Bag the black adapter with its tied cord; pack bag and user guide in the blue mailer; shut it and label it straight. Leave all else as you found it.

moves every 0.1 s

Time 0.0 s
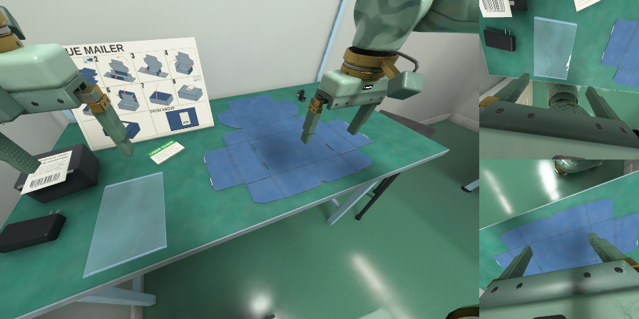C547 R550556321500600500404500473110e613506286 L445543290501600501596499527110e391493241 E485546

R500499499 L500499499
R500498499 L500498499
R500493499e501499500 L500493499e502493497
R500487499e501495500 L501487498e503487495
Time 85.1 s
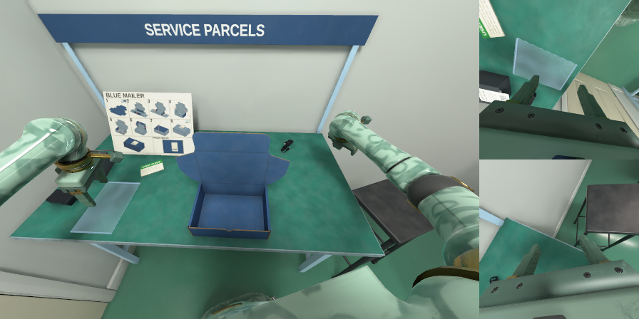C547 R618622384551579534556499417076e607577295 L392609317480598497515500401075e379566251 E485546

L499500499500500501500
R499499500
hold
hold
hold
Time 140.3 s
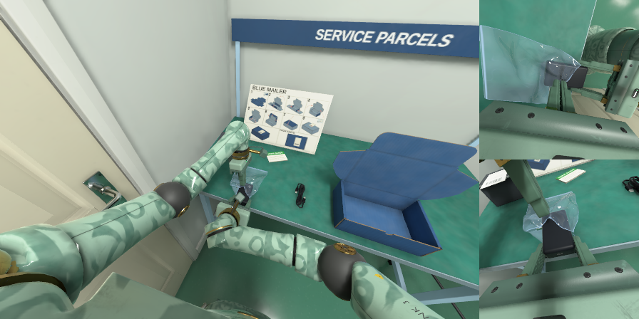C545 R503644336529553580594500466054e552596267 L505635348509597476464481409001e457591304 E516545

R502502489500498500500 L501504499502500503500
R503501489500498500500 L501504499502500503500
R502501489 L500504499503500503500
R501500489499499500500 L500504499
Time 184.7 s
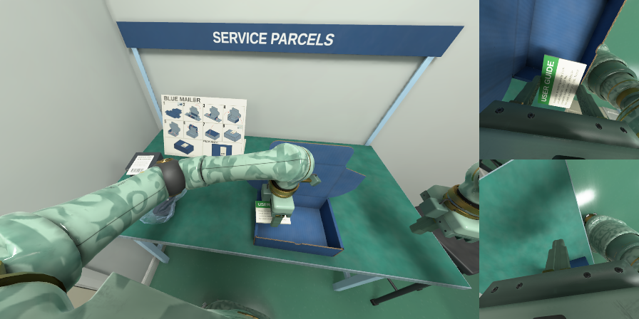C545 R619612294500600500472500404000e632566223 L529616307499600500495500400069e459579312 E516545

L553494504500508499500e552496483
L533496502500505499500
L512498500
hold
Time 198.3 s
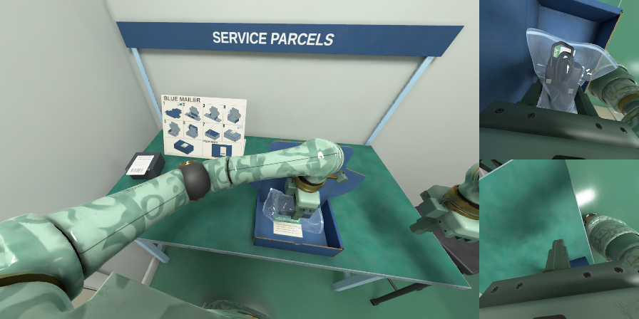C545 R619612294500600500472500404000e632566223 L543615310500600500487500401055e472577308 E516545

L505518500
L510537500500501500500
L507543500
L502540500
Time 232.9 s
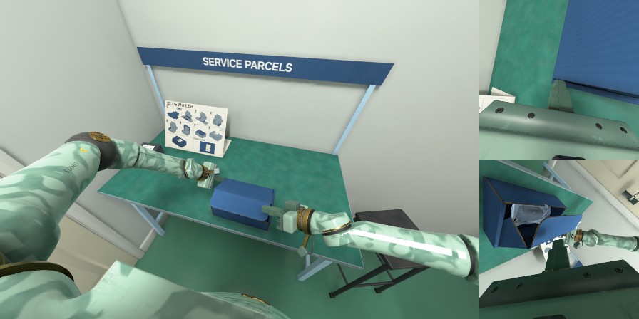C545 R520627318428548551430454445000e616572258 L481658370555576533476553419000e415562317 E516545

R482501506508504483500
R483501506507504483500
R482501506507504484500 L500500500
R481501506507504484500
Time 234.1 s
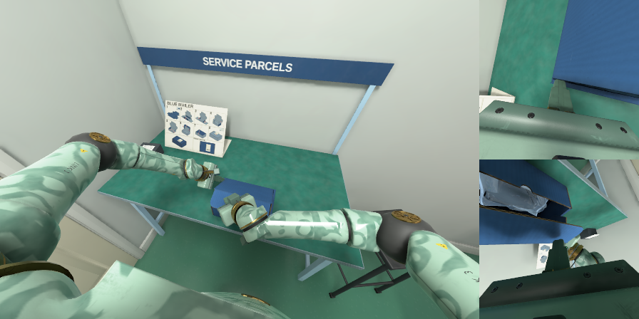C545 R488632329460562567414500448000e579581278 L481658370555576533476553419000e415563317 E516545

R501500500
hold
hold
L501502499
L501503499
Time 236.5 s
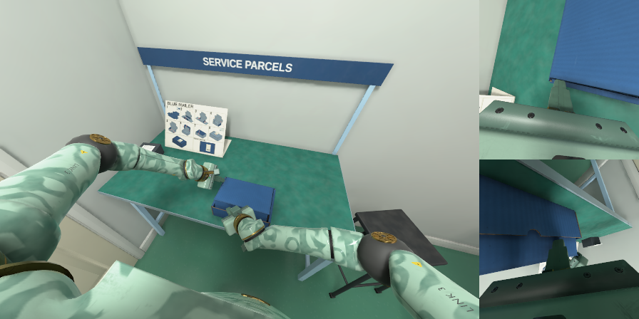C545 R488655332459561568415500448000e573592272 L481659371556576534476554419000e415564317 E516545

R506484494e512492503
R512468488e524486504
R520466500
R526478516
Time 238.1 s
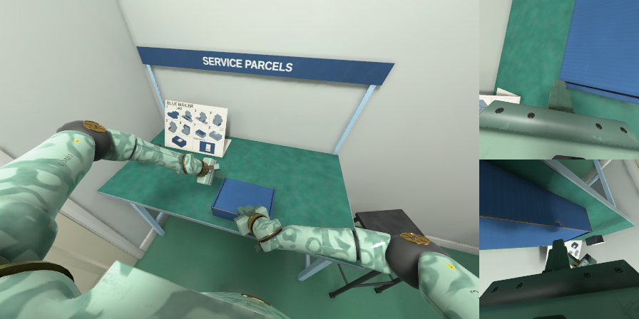C545 R501649329459561568414500449000e585589270 L482650371555576533475553419000e415556319 E516545

R511464487e522481503 L502454503
R506477491e514489502 L500471502
Re505496500
L500499500
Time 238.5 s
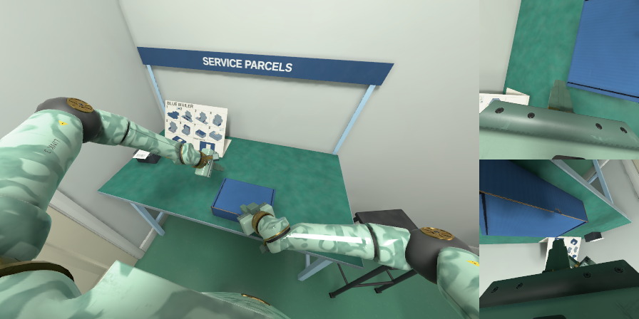C545 R503642327460561568414500449000e591584271 L482640372555577533475553419000e415544320 E516545

hold
L500500499501500500500
L501499501509500498500
L501497503518500495500e485514493
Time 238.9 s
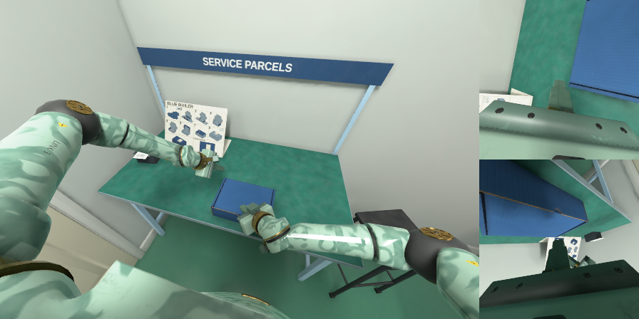C545 R503642327459561568414500448000e591584271 L482640372557573539476560424000e414545320 E516545

L501496503522500493500
R500499500 L501496502523500493500e478533485
L500495502524500494500e477537481
L499495502522500494500e483535482
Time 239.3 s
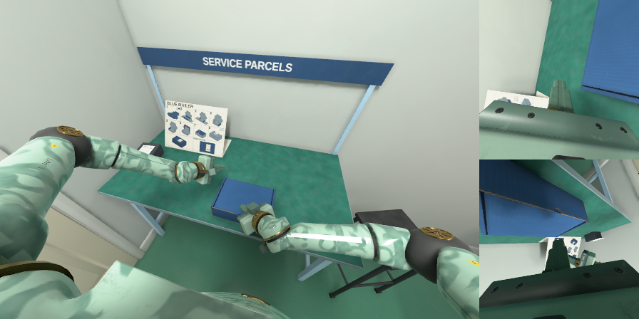C545 R503641327459561568414500448000e591584271 L483638374562553558482581444000e406557314 E516545

L500496501514500496500e491522489
hold
hold
hold
hold
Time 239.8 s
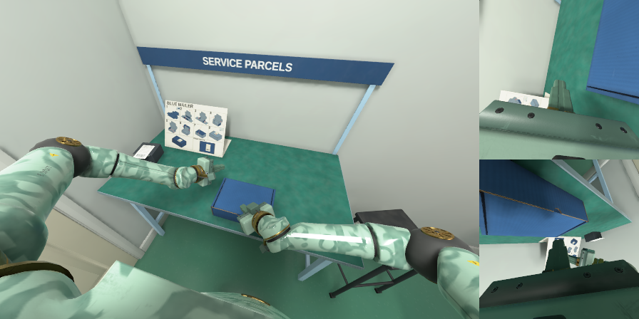C545 R503641327459561568414500448000e591584271 L483637374564543564486588455000e403562312 E516545

B500504498
L500500500 B502512495
B503522490
B504531486
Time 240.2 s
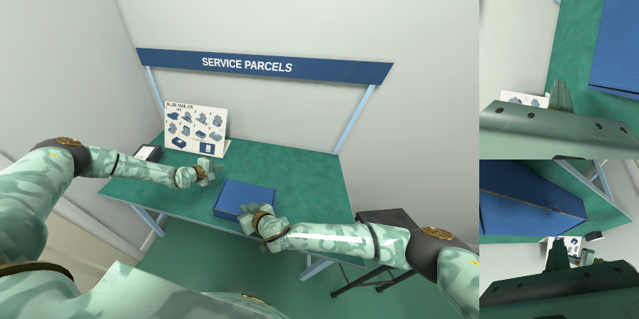C545 R502641327459561568414500448000e590584272 L482637374563543564485588455000e402562312 E516545

B505539483
B507545481
B507550478
B508552476
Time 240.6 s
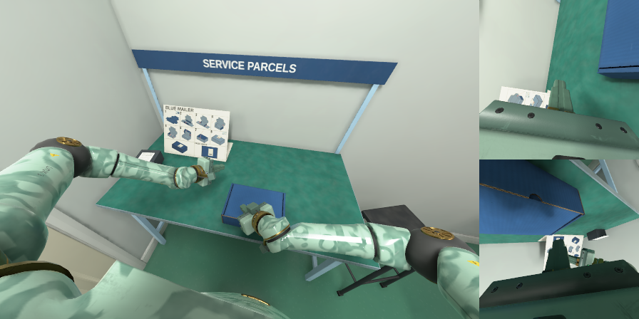C545 R503641327459561568414500448000e591584271 L483637374564543564486588455000e403562312 E516545

B508554476
B508555476
B508554476
B508551477
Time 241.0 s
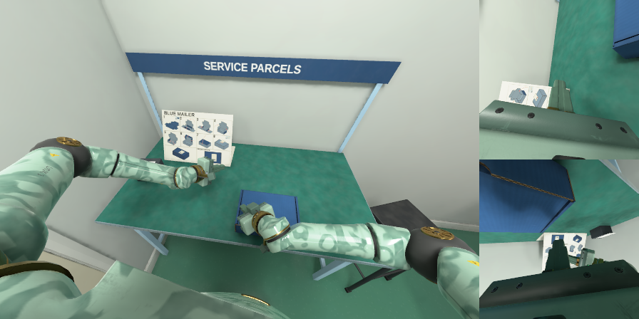C545 R503641327459561568414500448000e589584272 L483637374564543564486588455000e402562314 E516545

B507546480
B505540482
B504533485
B503524489
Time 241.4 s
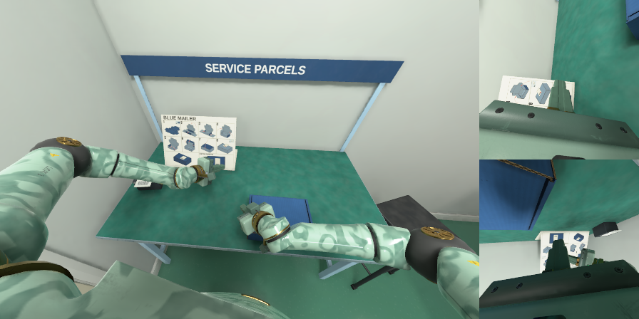C545 R503641327460561568414500449000e591584271 L483637374564543564486588455000e404562311 E516545

B502515494
B501507497
hold
hold
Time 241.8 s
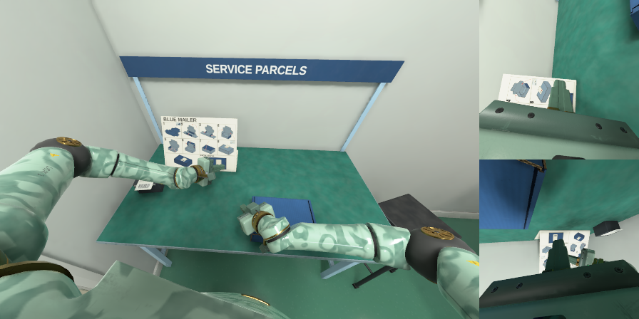C545 R503641327459561568414500449000e591584271 L483637374564543564486588455000e403562311 E516545

hold
hold
E502500
E518499
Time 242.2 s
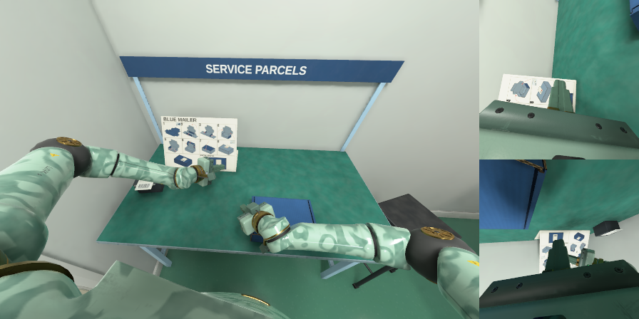C545 R503641327459561568414500449000e591584271 L483637374564543564486588455000e403562312 E516545

E548496
E582493
E610491
E622490
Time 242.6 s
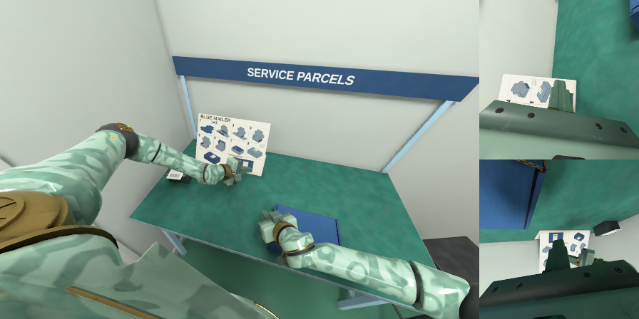C544 R529642322479561576403500474000e599585245 L523638373579543544474588460000e429563335 E532543

E616491
E592493
E557496
hold
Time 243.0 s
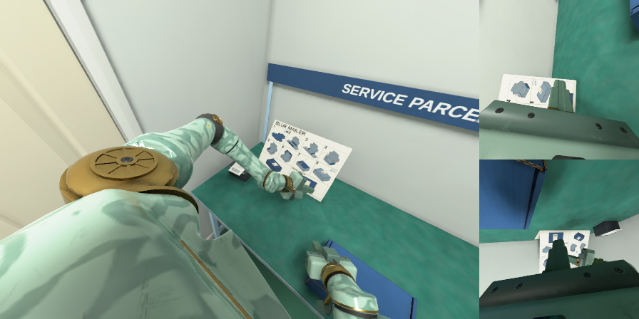C542 R565642302513561578401500516000e596585202 L580638351590543508460588475000e479563354 E556542

hold
hold
hold
hold
hold
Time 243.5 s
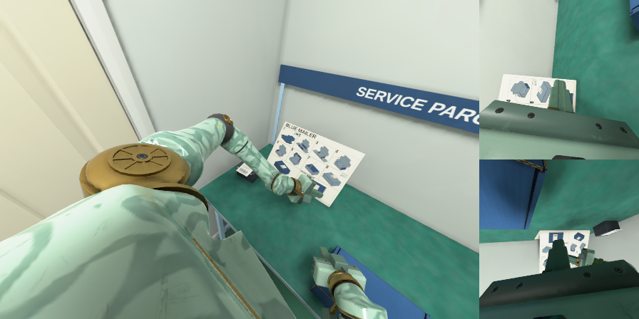C542 R568642299516561577402500520000e595585199 L585638348590543504459588476000e484563355 E558541

L473503511502495499510
L447506523505490497500
L433508529506488496500e452501503
L434507529506488496505e456500500
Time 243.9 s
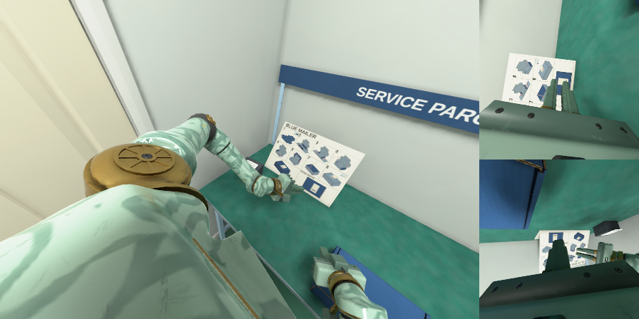C542 R568642299516561578402500520000e596585199 L564641357590539519465591477015e471564356 E558541

L436508528506488497500e459500498
L436508528506488497504e462500496
L435507528506488496500e467499495
L434507528506488496505
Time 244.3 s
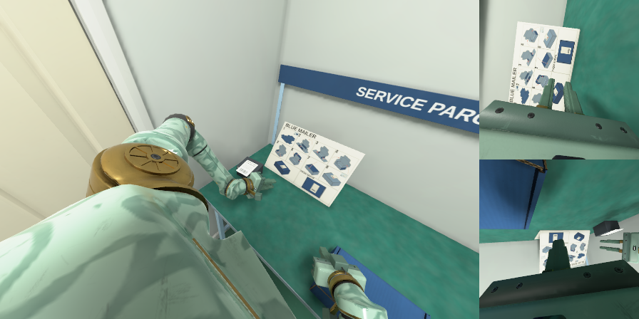C542 R568642299516561578402500520000e595585199 L540644368587533536473594479019e454563355 E558541

L435507528506489496500
L436507528506488496505
L436507528506488497500
L436507527506488497505
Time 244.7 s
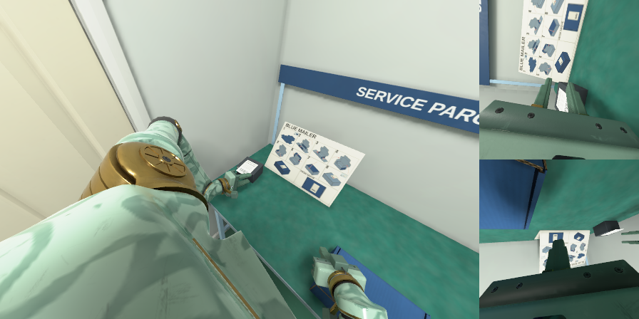C542 R568642299516561578402500520000e595585199 L509648382580524555482597484034e445564352 E558541

L435506528506488497500
L439506526506489497500
L462504516504493498500e500509497
hold
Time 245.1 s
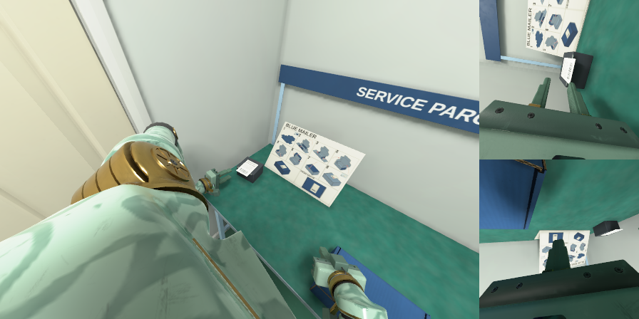C542 R568642299516561577402500520000e596585199 L489650390573518566487598488034e442567349 E558541

L501500501
L501499500500499500500
L501502501
L507514509502499498500
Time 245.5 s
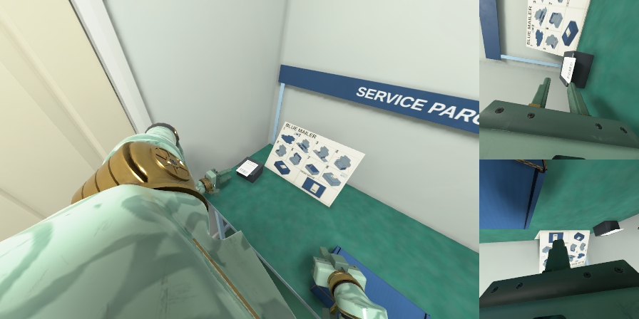C542 R568642300516561578402500520000e596585199 L489651391573517566487599488034e442568350 E558541

L515526517503499496500
L519530520503499496500
L519525521503499497500
L519515519
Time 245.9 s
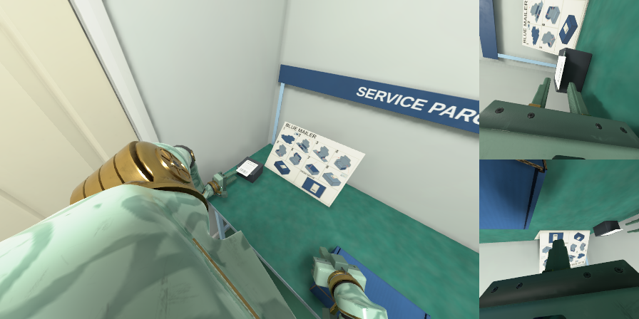C542 R568642299516561577402500520000e595585199 L496662399573510568493600493034e452585344 E558541

L517506516
L511502510
hold
hold
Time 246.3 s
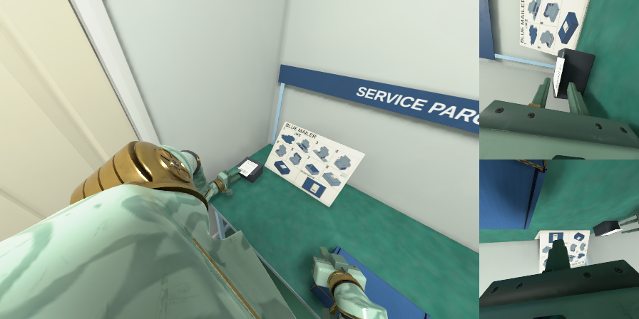C542 R568642299516561577402500520000e595585199 L500663403573510568493600493034e457588343 E558541

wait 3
L500500500
hold
L500500500
hold
hold
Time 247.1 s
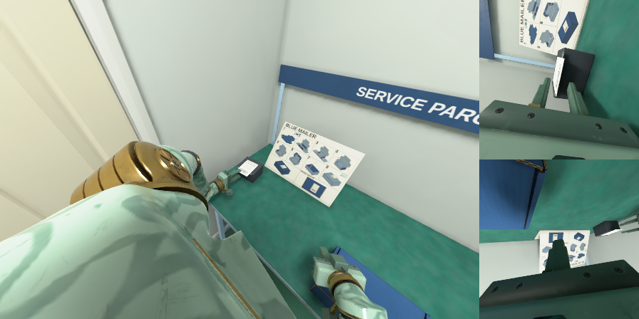C542 R568642299516561577402500520000e595585199 L500663403573510568493599493034e457588343 E558541

L508499505500500500490
L516499510500501500478
L514499508
hold
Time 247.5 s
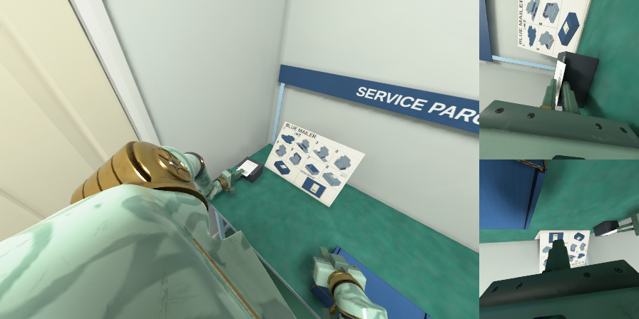C542 R568642299516561577402500520000e595585199 L505663406573510567493599493012e460590342 E558541

hold
hold
L499499500500500500488
hold
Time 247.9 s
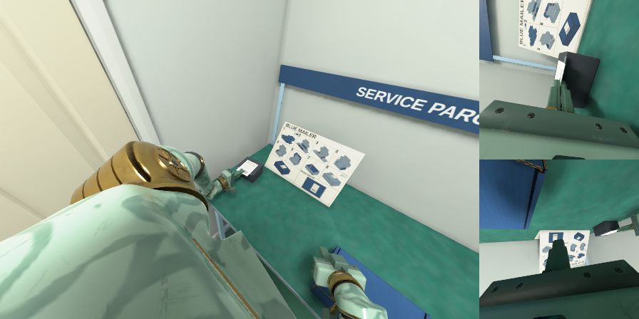C542 R568642300516561578402500520000e595585199 L505663406573510567493600493000e460590343 E558541

L499499499
L498489498500500502500
L496475496499499503500
L494461494497499504500e474446525
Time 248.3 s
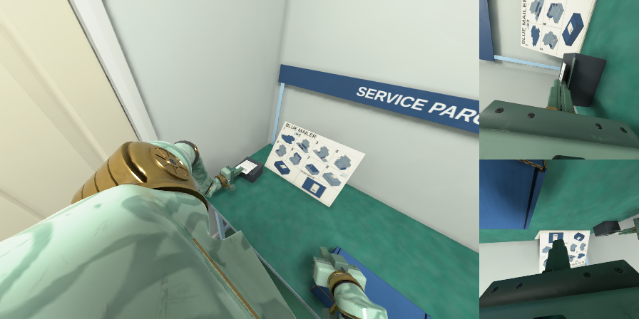C542 R568642299516561577402500520000e595585199 L504656405572513568491599491000e456582347 E558541

L494456493496500504500e471443520
L496470495
hold
hold
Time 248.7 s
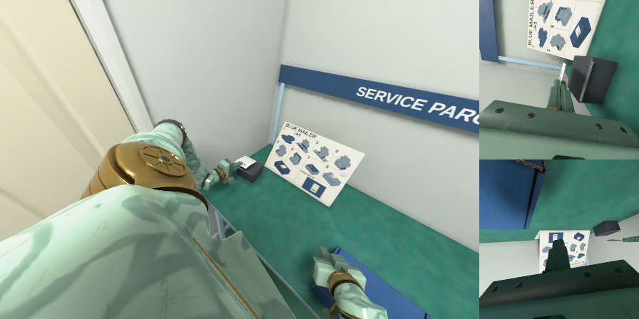C542 R568642299516561578402500520000e596585199 L503646404572517567488599488000e448566352 E558541

L500499500
R501498499 L502496496
R506492496496497499500 L514484480504502495500
R512486493492494499500 L528471462508503489500
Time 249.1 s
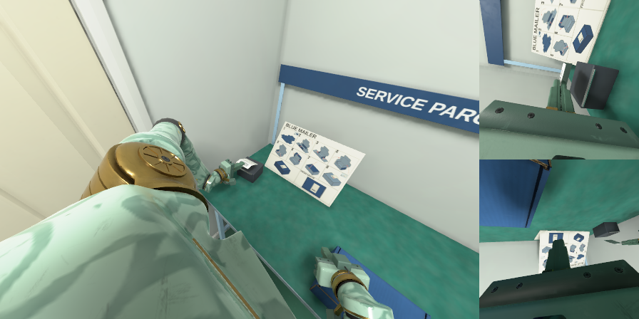C542 R569640298514564576401502517000e597583199 L507641398574511566493599492000e447566352 E558541

R515483492491493499500 L534465453510504486500
R515483492491493498500 L535463452511504486500
R514483492490493498500 L535463451511504485500e510508500
R515482492490493498500 L535463451510504485500
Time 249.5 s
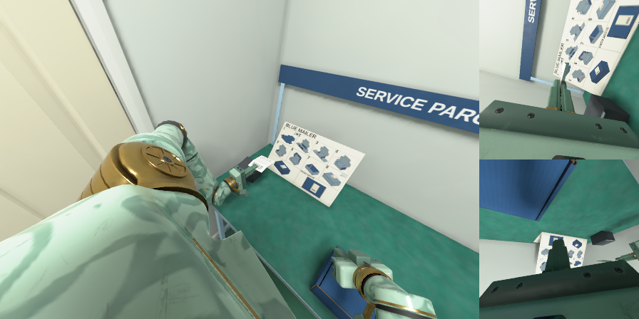C542 R575634296509572569400505507000e604567200 L520628381577489563510599505000e448567352 E558541

R516482492490493499500 L535463451511505485500
R514484492491494499500 L532466453510504486500
R509490495494496499500e503471506 L520478470506503491500
R503496498 L507491488503501496500
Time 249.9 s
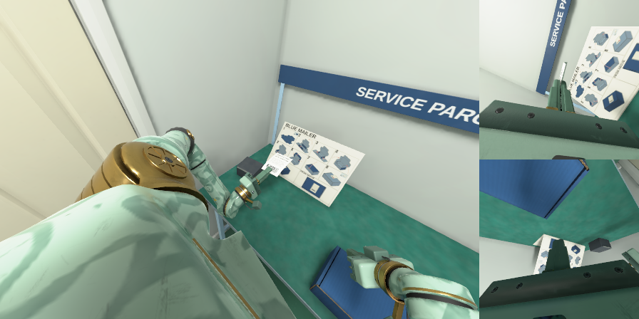C542 R580628293505580560400508498000e607552202 L532615363576468557529595516000e453573351 E558541

hold
hold
hold
hold
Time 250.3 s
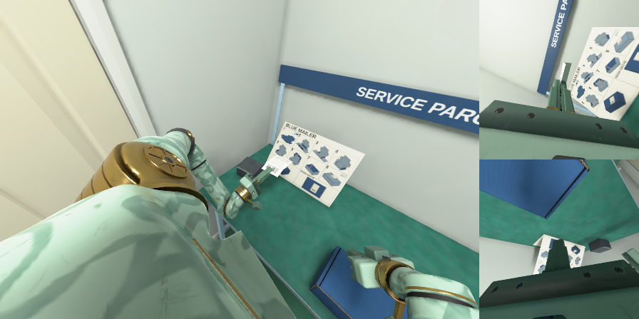C542 R580628293505580560400508498000e607551203 L532615363576467556529594517000e453573351 E558541

L500499500 B499497503
B496489512
L500499499 B491478524
B487469535
